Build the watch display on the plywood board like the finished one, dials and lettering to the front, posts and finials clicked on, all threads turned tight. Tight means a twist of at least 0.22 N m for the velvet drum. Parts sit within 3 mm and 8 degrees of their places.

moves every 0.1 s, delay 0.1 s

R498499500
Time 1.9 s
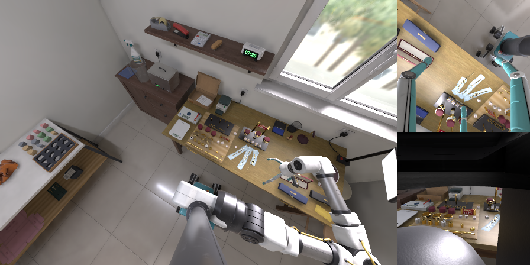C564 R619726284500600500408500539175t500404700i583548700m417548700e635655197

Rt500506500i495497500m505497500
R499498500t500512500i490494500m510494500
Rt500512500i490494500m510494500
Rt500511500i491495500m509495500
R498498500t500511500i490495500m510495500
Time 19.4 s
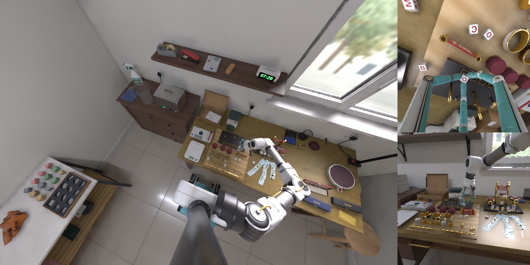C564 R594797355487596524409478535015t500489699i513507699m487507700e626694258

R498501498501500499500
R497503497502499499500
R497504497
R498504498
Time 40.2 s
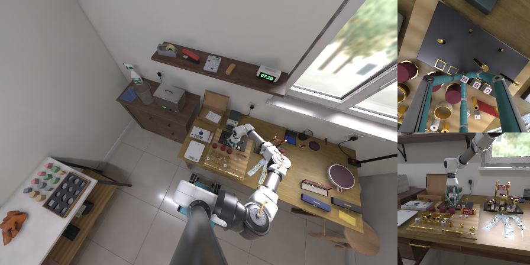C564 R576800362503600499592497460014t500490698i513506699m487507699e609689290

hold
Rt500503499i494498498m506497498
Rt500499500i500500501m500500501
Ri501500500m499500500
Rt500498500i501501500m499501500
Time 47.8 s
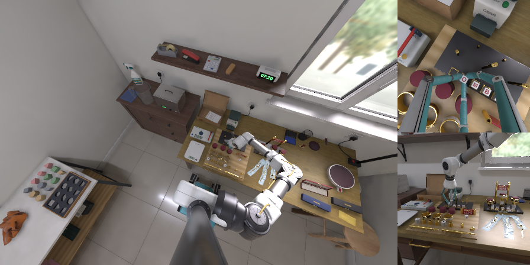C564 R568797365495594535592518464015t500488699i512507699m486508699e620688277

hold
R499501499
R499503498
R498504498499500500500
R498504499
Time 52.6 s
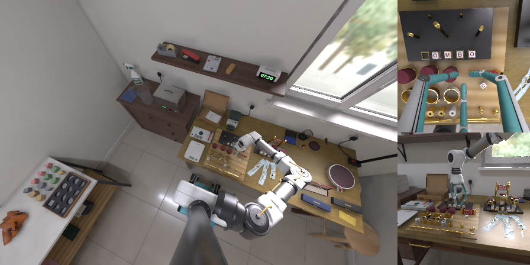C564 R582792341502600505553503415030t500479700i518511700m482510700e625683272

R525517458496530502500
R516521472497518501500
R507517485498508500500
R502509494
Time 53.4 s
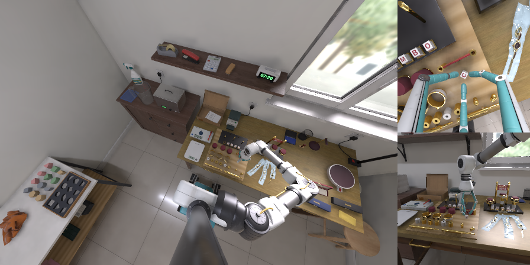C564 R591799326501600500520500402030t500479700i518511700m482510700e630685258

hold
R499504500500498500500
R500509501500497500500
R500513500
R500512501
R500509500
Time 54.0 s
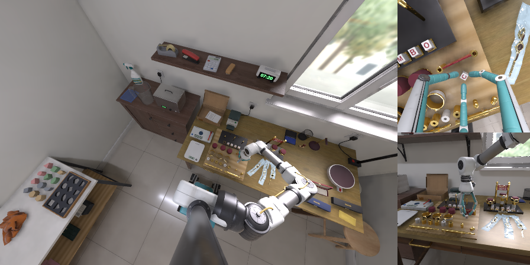C564 R591802326500600500522500402030t500479700i518511700m482510700e629686259

hold
hold
R499499499
hold
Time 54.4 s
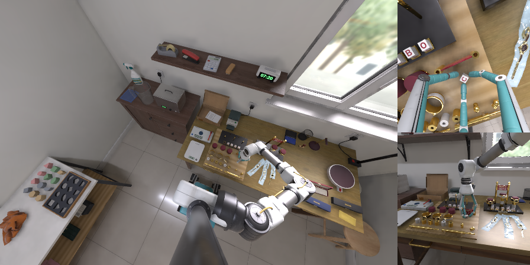C564 R591805327500600500522500403030t500479700i518511700m482510700e629687259

hold
Rt500505500i496497500m504497500
hold
Rt500505500i496497500m504498500
Rt500505500i495498500m505498500
Rt500505500i495498500m505498500
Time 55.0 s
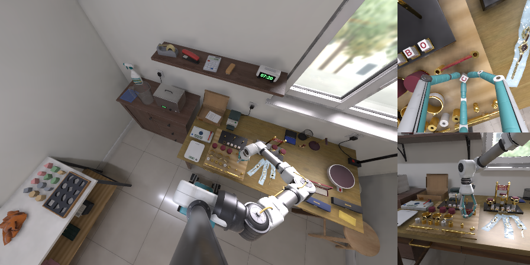C564 R591805327500600500522500403021t500484700i515508700m485508700e629687259

Rt500505500i499500500m501500500
Rt500503499i495497498m505498498
Rt500507497i489494496m511494496
Rt500508496i485492494m515491494
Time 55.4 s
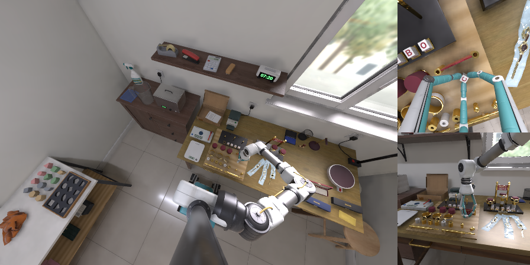C564 R591804327500600500522500403017t500488700i514508700m486508700e629687259

Rm514492495
hold
Rm514494495
Ri487494495
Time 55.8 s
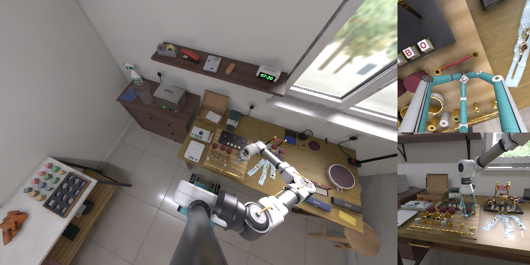C564 R591805327500600500522500403015t500488698i513507699m487507700e629687259

hold
hold
R499494500
R499489500500498500500
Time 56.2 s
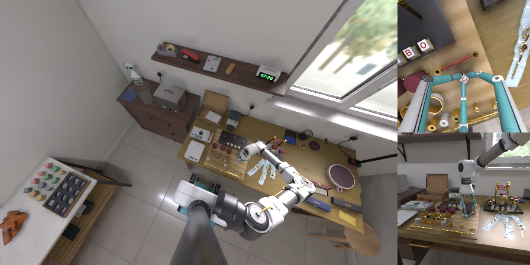C564 R591805327500600500522500403015t500489698i513507699m487507700e629687259

R499488500500491500500
R498491499500482500500
R498495499500469500500t500507498i486495495m515494494
R498498500500461500500e502493503
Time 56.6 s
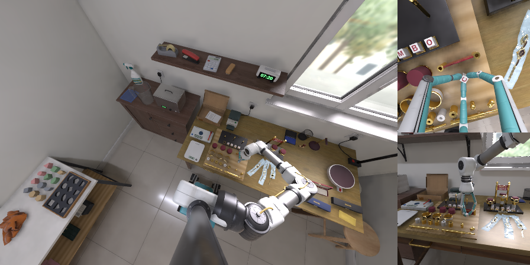C564 R591802327500600500535500406015t500489698i513507699m487507700e630686259

R498503500500465500500
R498507499500476500500m514495495
R499506499500487500500
hold
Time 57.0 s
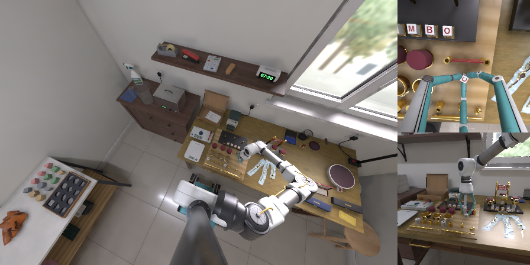C564 R591803326500600500566500425015t500489698i513507699m487507699e630684261

hold
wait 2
R499500500
R499501500
R499502500
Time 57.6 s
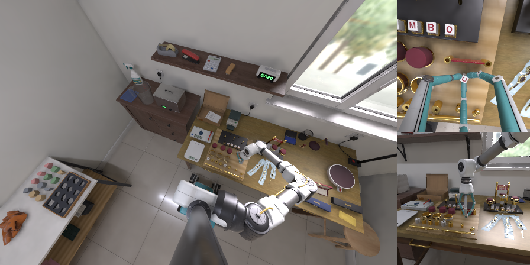C564 R591803327500600500568500427015t500489698i513507699m487507699e629684261

R499502499
R499502499t500506498i485496495
hold
hold
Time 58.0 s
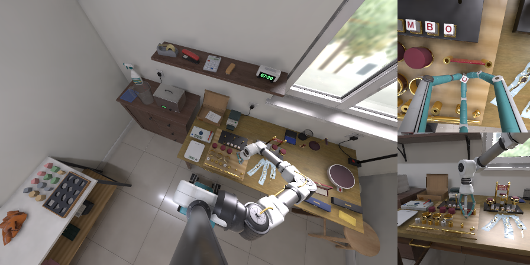C564 R591804327500600500568500427015t500489698i513507699m487507699e629685261

hold
R498499500
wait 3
Rt500505499m515495495
Rt500504499i490497496m511497496
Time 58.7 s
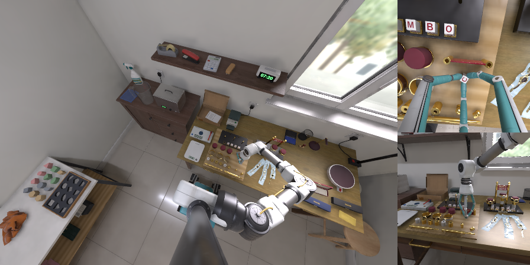C564 R591805327500600500568500427015t500489698i513508699m487507699e629685261

Rt500501500i497499499m503499499
R498498499t500499500i501500500m499500500
Rt500498500i501501500m499500500
R499498499t500498500i501501500m499501500
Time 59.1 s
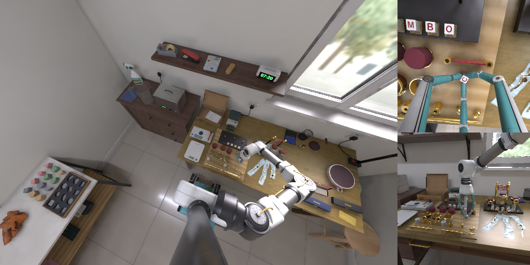C564 R591805327500600500568500427017t500488699i514508699m486508699e629685261

Rt500498500i502501500m498501500
Rt500497500i503502500m497502500
Rt500497500i502501500
Rt500496500m499501500
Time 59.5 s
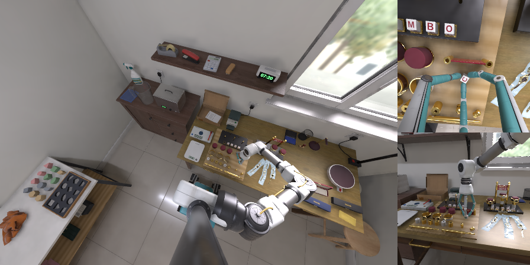C564 R591804327500600500568500427022t500485699i516509700m484509700e629685261

hold
hold
Rt500499501
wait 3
R499487499t500498500i501501500m499501500
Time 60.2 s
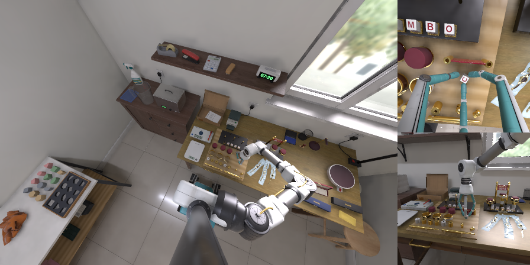C564 R591804327500600500568500427027t500480700i517510700m482510700e629685261

R499477499500497500500
R499477499500481500500
R498485499500463500500
R498493499500448500500
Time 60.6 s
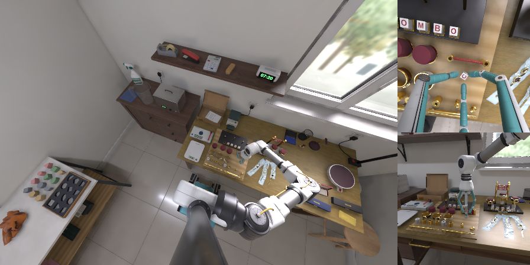C564 R591799327500600500576500435030t500479700i518511700m481511700e631682260

R499495500500441500500
R499496499500438500500
R499496499500436500500e502490504
R499496499500436500500
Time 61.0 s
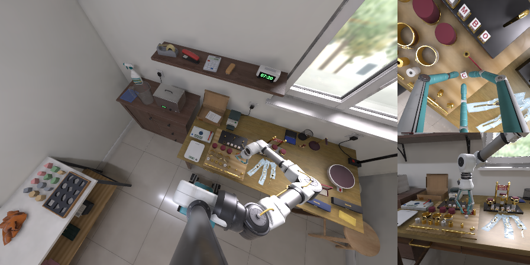C564 R591797326500600500600500498030t500479700i518511700m481511700e631680261

R499498499500438500500
R499502499500450500500
R499507498500465500500
R499506499500481500500
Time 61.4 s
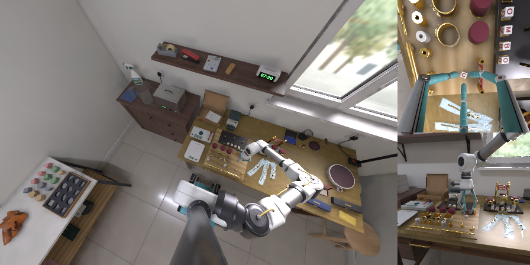C564 R591797326500600500580500560030t500479700i518511700m481511700e631677262

hold
R498501499500497500500
hold
hold
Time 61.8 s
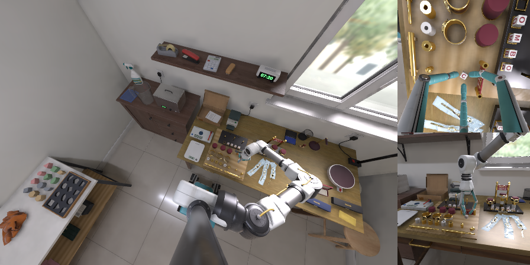C564 R591799326500600500572500569030t500479700i518511700m481511700e631678263

hold
R499504499500502500500
R499509499500504500500
R499513499
R499513500
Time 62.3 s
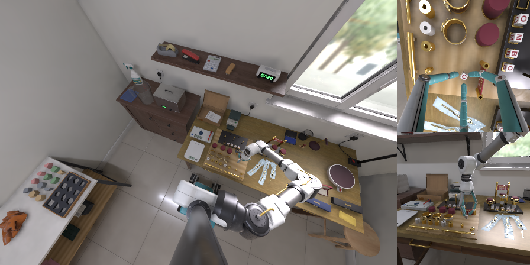C564 R591801326500600500573500568030t500479700i518511700m481511700e631679263

R500508500500501499500
hold
R499500499
hold
